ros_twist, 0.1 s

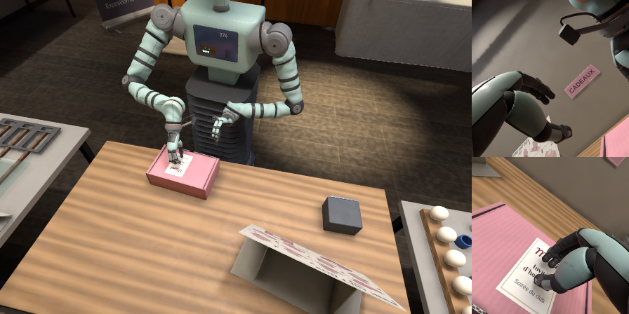R 479 -23 886, 6 21 -98, 100 1 6, 21, tips 12 23 104, 18 56 105, 3 56 106. L 384 101 955, 91 2 -41, -41 0 -91, 47, tips 13 -10 104, 17 -69 105, 3 -69 105. Base. Camera 1020 353 1689, -60 -16 -78, -29 96 4

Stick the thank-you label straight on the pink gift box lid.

right_twist: {linear: {x: -0.032, y: 0.003, z: -0.029}, angular: {x: 0.00, y: 0.00, z: 0.00}}
right_gripper: {position: 0.021}
right_thumb: {thumb_x: 0.000, thumb_y: 0.000, thumb_z: 0.000}
right_index: {index_x: 0.000, index_y: 0.000, index_z: 0.000}
right_middle: {middle_x: 0.000, middle_y: 0.000, middle_z: 0.000}
left_twist: {linear: {x: -0.005, y: 0.046, z: 0.022}, angular: {x: 0.00, y: 0.00, z: 0.00}}
left_gripper: {position: 0.068}
left_thumb: {thumb_x: 0.000, thumb_y: 0.033, thumb_z: 0.000}
left_index: {index_x: 0.000, index_y: -0.035, index_z: 0.000}
left_middle: {middle_x: 0.000, middle_y: -0.031, middle_z: 0.000}
cmd_vel: {linear: {x: 0.000, y: 0.000}, angular: {z: 0.00}}
